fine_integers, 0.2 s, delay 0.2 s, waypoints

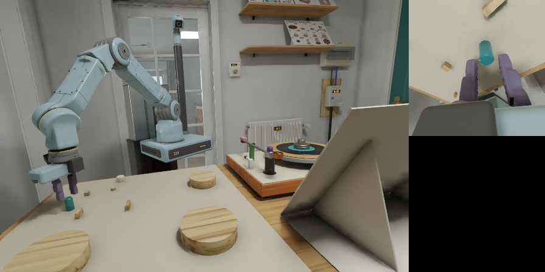R 353 -506 60, 1 0 -100, 52 -85 0, 27. Base. Camera 968 -548 287, -73 65 -19, 67 74 -5
35323,-50583,5994,30221,8503,78,2657,0,0,0

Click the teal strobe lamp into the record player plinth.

35471,-50718,3194,30221,8504,76,2657,-21,-39,0
